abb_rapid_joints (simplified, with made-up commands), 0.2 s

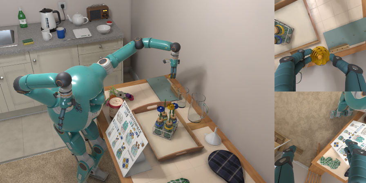R joints 50 146 -12 93 -36 108 96, 283 -428 505, 0 0 -100, 0 100 0, 126, tips 0 -75 146, 12 74 147, -12 74 147. L joints 122 94 -95 74 -72 96 120, 498 510 303, 1 -1 -100, -41 91 -1, 42, tips 0 30 145, 12 -29 146, -12 -29 146. Torso joints 430. Base. Camera 1044 -1218 1454, -35 72 -59, 89 46 2
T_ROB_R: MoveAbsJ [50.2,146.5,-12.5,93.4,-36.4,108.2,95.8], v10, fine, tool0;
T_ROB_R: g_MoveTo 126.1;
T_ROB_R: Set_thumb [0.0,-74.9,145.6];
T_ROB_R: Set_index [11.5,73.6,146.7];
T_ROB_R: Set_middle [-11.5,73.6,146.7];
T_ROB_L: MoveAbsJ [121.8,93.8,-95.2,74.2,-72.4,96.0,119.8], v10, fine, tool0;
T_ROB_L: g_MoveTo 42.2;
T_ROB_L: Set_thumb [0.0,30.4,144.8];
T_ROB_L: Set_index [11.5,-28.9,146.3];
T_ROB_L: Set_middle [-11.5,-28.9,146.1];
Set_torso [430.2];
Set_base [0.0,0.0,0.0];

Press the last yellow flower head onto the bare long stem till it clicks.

T_ROB_L: MoveAbsJ [123.9,90.1,-92.8,76.3,-71.9,98.5,123.7], v300, fine, tool0;
T_ROB_L: g_MoveTo 27.3;
T_ROB_L: Set_thumb [0.0,6.0,137.0];
T_ROB_L: Set_index [11.5,-9.2,140.5];
T_ROB_L: Set_middle [-11.5,-9.2,141.0];
